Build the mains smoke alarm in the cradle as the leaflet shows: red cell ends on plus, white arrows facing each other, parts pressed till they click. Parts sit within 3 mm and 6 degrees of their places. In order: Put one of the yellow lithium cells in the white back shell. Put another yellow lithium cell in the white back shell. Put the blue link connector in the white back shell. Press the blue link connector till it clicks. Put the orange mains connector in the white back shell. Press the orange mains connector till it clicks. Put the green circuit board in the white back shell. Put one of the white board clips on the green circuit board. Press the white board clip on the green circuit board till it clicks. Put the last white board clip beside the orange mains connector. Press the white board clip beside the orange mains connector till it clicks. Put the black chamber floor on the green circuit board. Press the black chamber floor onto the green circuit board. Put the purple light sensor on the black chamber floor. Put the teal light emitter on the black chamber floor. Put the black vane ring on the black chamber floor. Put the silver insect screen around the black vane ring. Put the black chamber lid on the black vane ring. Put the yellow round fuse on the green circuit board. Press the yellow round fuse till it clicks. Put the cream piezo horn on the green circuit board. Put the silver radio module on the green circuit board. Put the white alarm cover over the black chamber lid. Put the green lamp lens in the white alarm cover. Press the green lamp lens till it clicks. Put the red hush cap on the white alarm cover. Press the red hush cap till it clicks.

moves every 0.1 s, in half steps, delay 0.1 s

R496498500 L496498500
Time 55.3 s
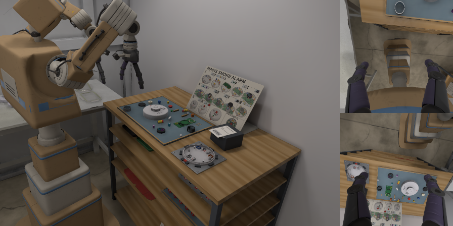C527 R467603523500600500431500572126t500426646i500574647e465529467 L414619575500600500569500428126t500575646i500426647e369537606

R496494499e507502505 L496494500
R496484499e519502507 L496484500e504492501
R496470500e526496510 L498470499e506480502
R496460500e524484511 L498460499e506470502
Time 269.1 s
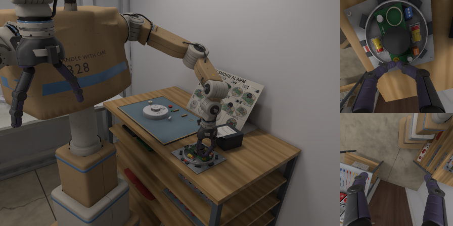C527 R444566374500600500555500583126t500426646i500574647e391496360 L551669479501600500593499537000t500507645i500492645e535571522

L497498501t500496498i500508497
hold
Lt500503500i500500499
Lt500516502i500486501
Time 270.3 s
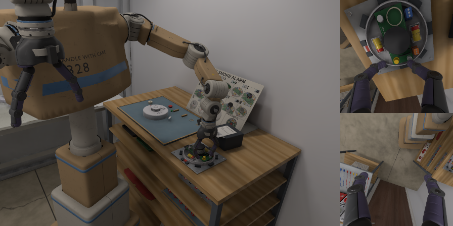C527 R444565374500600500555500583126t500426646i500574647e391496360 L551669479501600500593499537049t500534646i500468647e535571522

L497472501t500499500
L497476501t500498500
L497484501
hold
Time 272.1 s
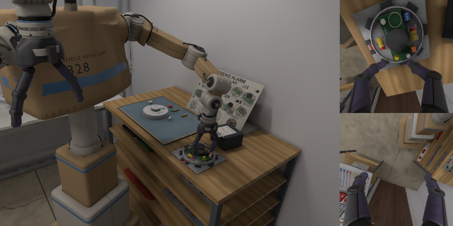C527 R444565374500600500555500583126t500426646i500574647e391496360 L551661480501600500593499537047t500532646i500468647e536571527

L470474585
L463488608
L459496619
L458500623
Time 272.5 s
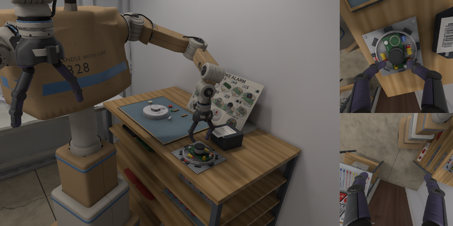C527 R444565374500600500555500583126t500426646i500574647e391496360 L546656495501600500593499537047t500532646i500468647e536567543

L457502619
L456502616
L453502617
L452502615
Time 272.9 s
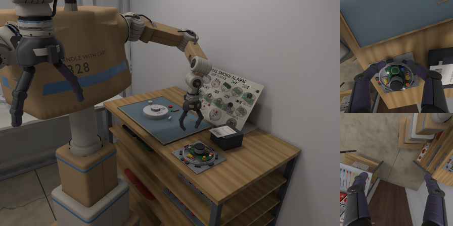C527 R444565374500600500556500583126t500426646i500574647e391496360 L535657524501600500593499537047t500532646i500468647e524561573

L450502614
L450502616
L450500616499500502500
L449500613
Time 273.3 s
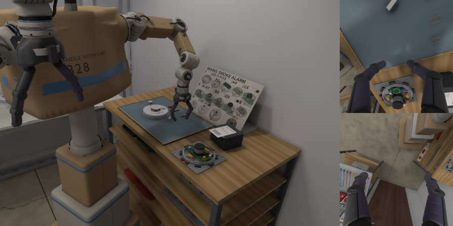C527 R444565374500600500556500583126t500426646i500574647e391496360 L525658549500600500593499537047t500532646i500468647e511549588

L446502614
L446502610e451448527
L444500614e456456520
L442500613e459464517
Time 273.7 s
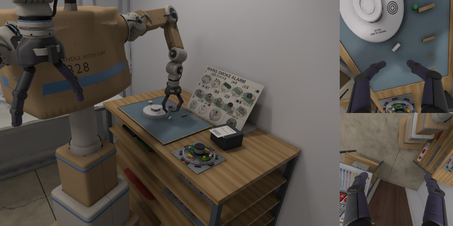C527 R444565374500600500555500583126t500426646i500574647e392496360 L513659574500600500593500537047t500532646i500468647e500537595

L441500610e470474510
L442502608
L441502610500498500500
L439502611
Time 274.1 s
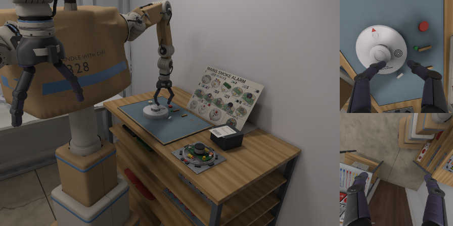C527 R444565374500600500555500583126t500426646i500574647e392496360 L503660595500600500593500536047t500532646i500468647e496534596

L438504607e521532495
L446506591e539552487
L460506571501500498500e543572482
L467510560
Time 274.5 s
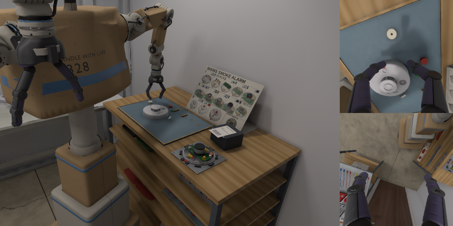C527 R444565374500600500556500583126t500426646i500574647e392496360 L490662620499600500593501537047t500532646i500468647e502544594

L468518550
L474532535
L479532522
L488518508
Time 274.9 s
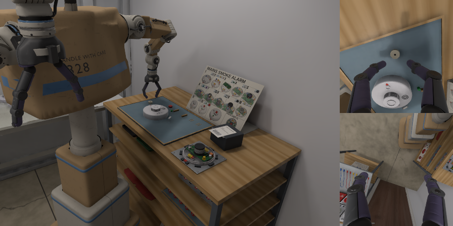C527 R444565374500600500556500583126t500426646i500574647e392496360 L484666629499600500593501537047t500532646i500468647e503560592

hold
hold
hold
hold
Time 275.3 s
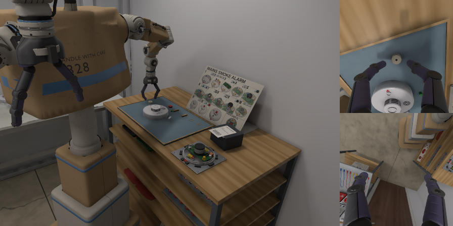C527 R444565374500600500556500583126t500426646i500574647e392496360 L483668630500600500593500537047t500532646i500468647e501565592

hold
L499498497
hold
hold
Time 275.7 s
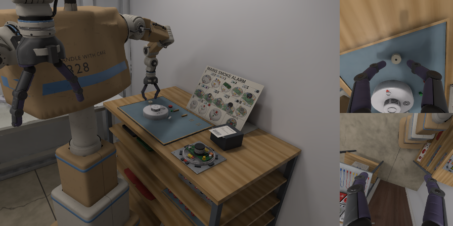C527 R444565374500600500555500583126t500426646i500574647e392496360 L483668630500600500593500537047t500532646i500468647e501564592

L499510497t500495500i500505500e492504503
L497524497t500494500e486514503
L496526500t500494500i500505500e484520503
L496522499t500494500i500506500
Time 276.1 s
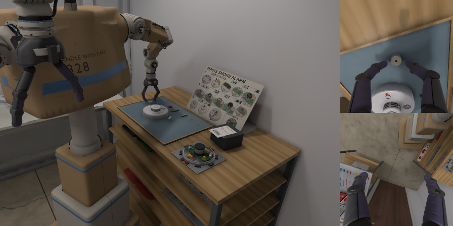C527 R444565374500600500555500583126t500426646i500574647e392496360 L483673629500600500593500537037t500526646i500473647e499567592

L498510499t500494500i500505500
Lt500494500i500506500
L498498499t500494500i500506500
Lt500494500i500506500
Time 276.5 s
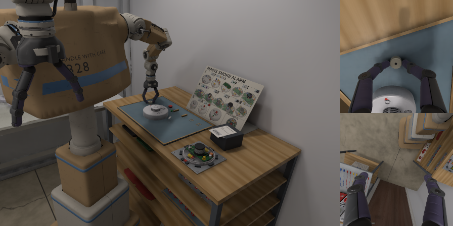C527 R444565374500600500555500583126t500426646i500574647e392496360 L483675630500600500593500537025t500520647i500478647e498568592

Lt500497498i500505498
Lt500493497i500511496
L498492499t500489495i500517493
L497468501
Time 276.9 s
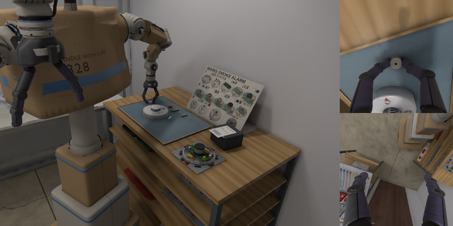C527 R444565374500600500555500583126t500426646i500574647e392496360 L483675629500600500593500537023t500519646i500479647e498568592

L500444496t500488496i500517494e518440509
L514438473500504500500e527412508
L531444447500508500500
L546462419498510499500
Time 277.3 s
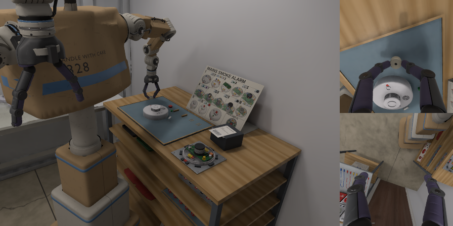C527 R444565374500600500556500583126t500426646i500574647e392496360 L486664626500600501594499535022t500518646i500480646e502556593

L555476399497512501500
L561484390497514501500
L558488392499514502500
L556492393499514502500
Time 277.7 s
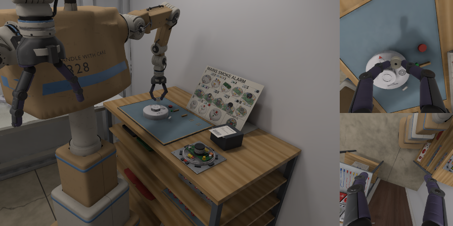C527 R444565374500600500555500583126t500426646i500574647e392496360 L498660605501600500596499527022t500518646i500480646e506537591

L556492393497514501500
L554492390497512501500
L549492392500512500500
L548492390500512500500
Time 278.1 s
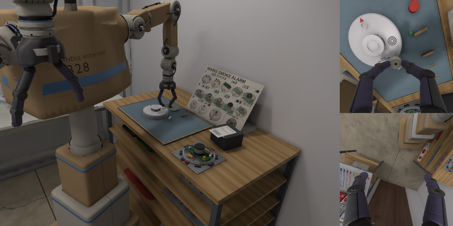C527 R444565374500600500555500583126t500426646i500574647e392496360 L511658582500600500599500517022t500518646i500480646e507532590

L548492390500512500500
L548492390500514500500
L546492389500514500500
L545494387502512501500
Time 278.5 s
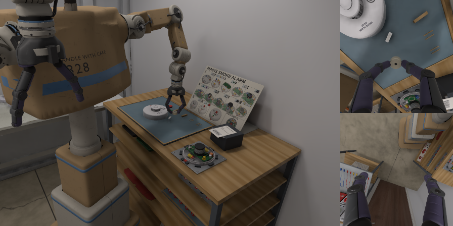C527 R444565374500600500555500583126t500426646i500574647e392496360 L523657554500600499600500506022t500518646i500480646e511545588

L542494390502512501500
L540492389500512500500
L539492386500512500500e548594420
L537494386502514501500e559568400
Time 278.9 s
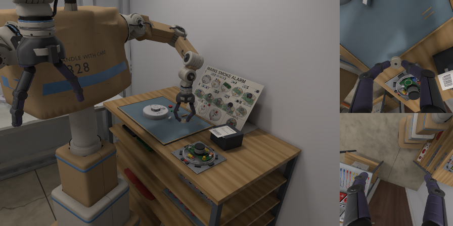C527 R444565374500600500555500583126t500426646i500574647e392496360 L533656530500600498600500498022t500518646i500480646e519566577

L536496383503514499500e565536390
L534502389503512499500e557520389
L529510400501512498500e546508396
L517526432501508498500e528504425
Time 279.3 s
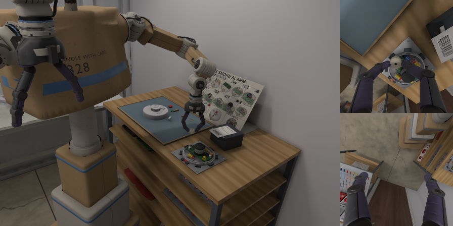C527 R444565374500600500555500583126t500426646i500574647e391496360 L541657506499600500599501488022t500518646i500480646e531572555

L508540467501504498500e513506454
L502548490e503510475
L498546499
L497528501498500499500
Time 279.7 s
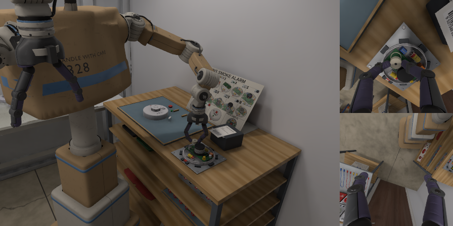C527 R444565374500600500555500583126t500426646i500574647e391496360 L543666501500600501599500486022t500518646i500480646e532573548

hold
hold
hold
L497498501
hold
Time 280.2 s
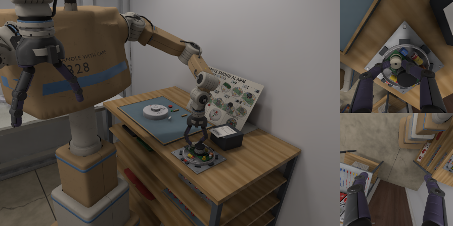C527 R444565374500600500556500583126t500426646i500574647e391496360 L542669501500600500599500486022t500518646i500480646e532575548

L497500501
L497502501
L497506501
L497508501
L497508501
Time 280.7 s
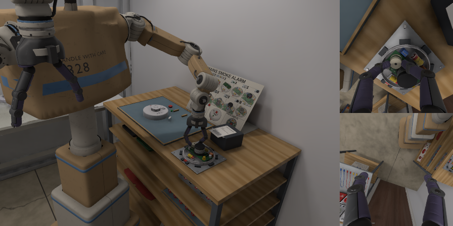C527 R444565374500600500555500583126t500426646i500574647e391496360 L542670502500600500599500486022t500518646i500480646e531575547

L497508501
L497508501
L497496501
L497496501
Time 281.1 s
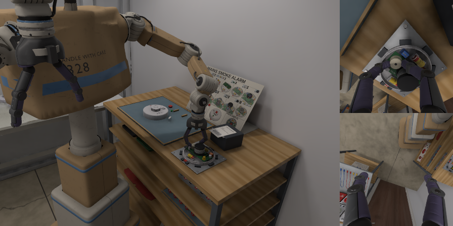C527 R444565374500600500555500583126t500426646i500574647e391496360 L542672502500600500599500486022t500518646i500480646e531576547

hold
hold
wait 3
L497502501t500481492i500527489
L497506501t500472485i500539478
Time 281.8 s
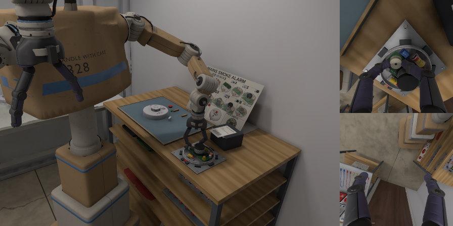C527 R444565374500600500555500583126t500426646i500574647e391496360 L542671502500600500599500486022t500518646i500480646e531576547

L497510501t500471484i500541476
L497514501t500472485
L497516501i500541477
hold
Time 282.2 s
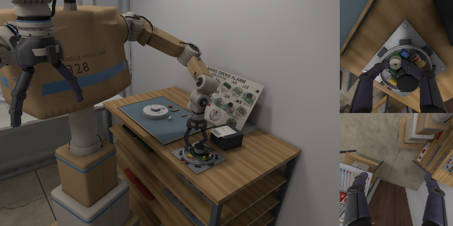C527 R444565374500600500555500583126t500426646i500574647e391496360 L543672501500600500599500486020t500517645i500480646e531576547

L497512503
L497504503
L497496503
L497494503
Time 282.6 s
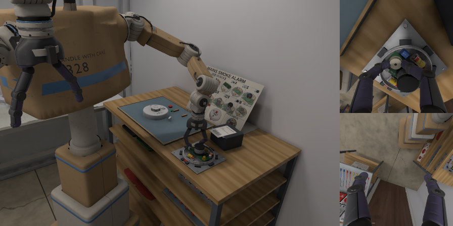C527 R444566374500600500556500583126t500426646i500574647e392496360 L542672501500600500599500486020t500517645i500480645e531576547

hold
hold
hold
hold
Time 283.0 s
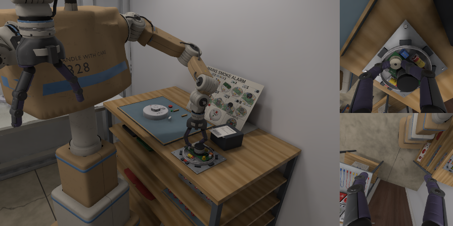C527 R444565374500600500555500583126t500426646i500574647e391496360 L542672502500600500599500486021t500517645i500480646e531576547

hold
Lt500485494i500523491
Lt500501500i500501500
Lt500502500i500498500
Lt500503500i500496500
Lt500510500i500490500
Lt500514500i500488500
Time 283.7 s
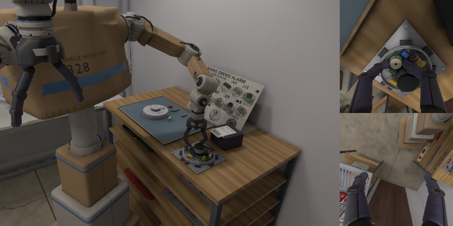C527 R444565374500600500555500583126t500426646i500574647e391496360 L542672502500600500599500486028t500521646i500477646e531576547

Lt500510500i500492500
Lt500504500i500497500
hold
hold
L498482499
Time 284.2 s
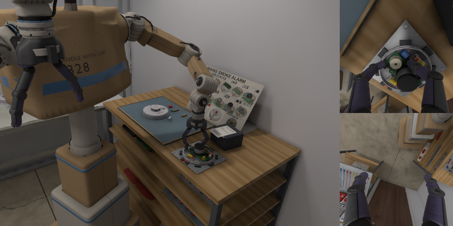C527 R444565374500600500555500583126t500426646i500574647e391496360 L542672502500600500599500486049t500533646i500467646e531576547

L498454499
L499438504500498500500
L496436509500494500500e515454512
L485450533500482500500e509450527
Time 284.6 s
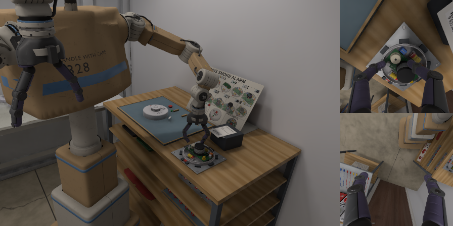C527 R444565374500600500555500583126t500426646i500574647e391496360 L542664502500600499599499486049t500533646i500467646e532573549

L471468566500466500500e491464558
L460484594501454503500e473474584
L457498608501448503500e461474592
L456502612499446502500e449472594
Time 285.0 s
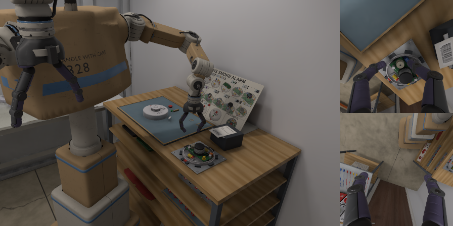C527 R444565374500600500555500583126t500426646i500574647e391496360 L536657517501600500599499514049t500533646i500467646e528562567

L454504609499446502500
L454504611499446502500
L456506612500446500500
L453506613500444500500
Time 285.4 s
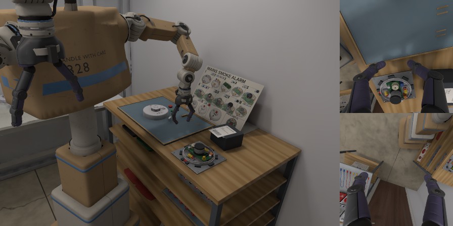C527 R444565374500600500556500583126t500426646i500574647e391496360 L528658538500600500588500548049t500533646i500467646e518556581

L454506611500444500500
L454510609500446500500
L460518600500450500500
L468526580498460499500
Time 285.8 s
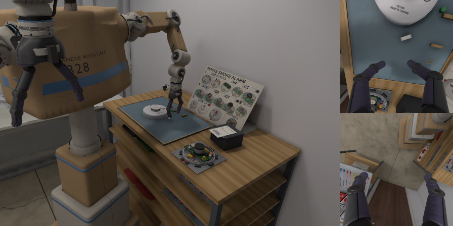C527 R444565374500600500556500583126t500426646i500574647e392496360 L517661565500600501557499582049t500533646i500467646e505543592

L482532542498476499500
L490526515500488500500
L495512502
hold
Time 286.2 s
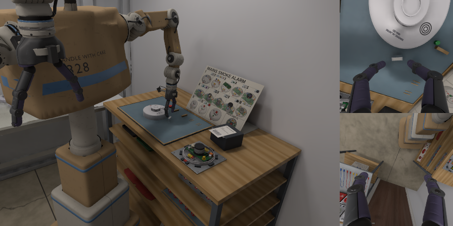C527 R444565374500600500556500583126t500426646i500574647e392496360 L514667574500600500543500590049t500533646i500467646e505544592

hold
hold
hold
L499512502t500496500i500505500
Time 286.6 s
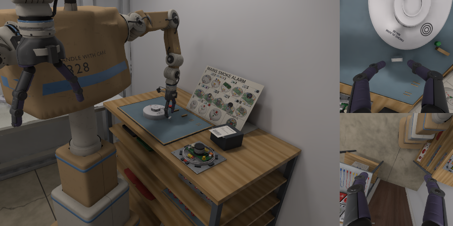C527 R444565374500600500555500583126t500426646i500574647e392496360 L514667574500600500543500591049t500533646i500467646e506545592

L501524503500498500500
L500526500t500496500
L498520499t500496500i500504500
L496510499t500496500i500504500
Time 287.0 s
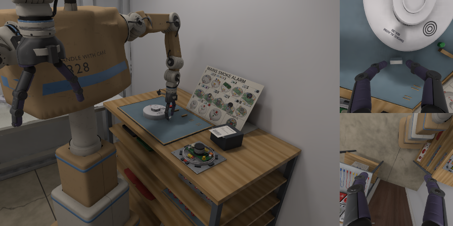C527 R444565374500600500555500583126t500426646i500574647e392496360 L514673574500600500542500591040t500529646i500472646e508549590

Lt500496500i500504500
Lt500496500i500504500
Lt500496500i500504500
Lt500496500i500504500
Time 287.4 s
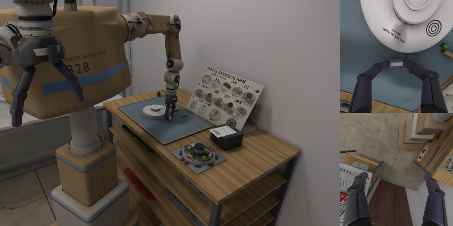C527 R444565374500600500555500583126t500426646i500574647e392496360 L514674574500600500542500591030t500524646i500477646e508550590

Lt500496500i500504500
Lt500497499i500505498
Lt500491497i500515495
L498492499t500485494i500523490
L498468499t500484493i500524490
